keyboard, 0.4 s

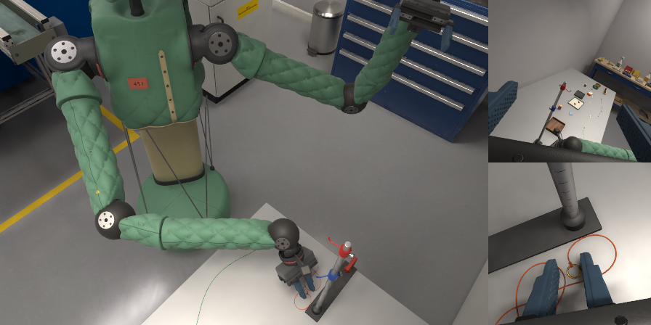R 177 1089 376, 36 81 -46, -79 0 -62, 25. L 396 487 745, -33 7 -94, -93 -17 32, 110. Camera 1925, -1 79 62, 100 1 0

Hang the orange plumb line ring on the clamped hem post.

R> a1 x6
